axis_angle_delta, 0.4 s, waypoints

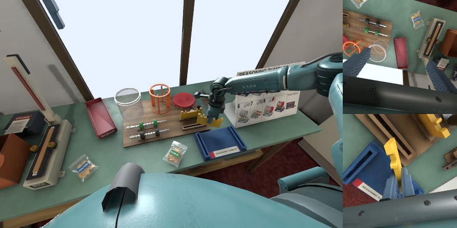R 477 -319 91, 0 -1 -100, 87 -50 1, 7. L 495 184 540, 0 0 -100, 0 100 0, 110. Base. Head -15 48. Camera 106 -20 623, 65 -17 -74, -26 -97 0

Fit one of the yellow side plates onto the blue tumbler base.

right position: -3.1 -5.3 0.8; rotation: 0.01 0.01 -1.00 24.8; gripper: 0.0
left position: 0.0 0.0 0.0
base: 0.0 0.0 0.0
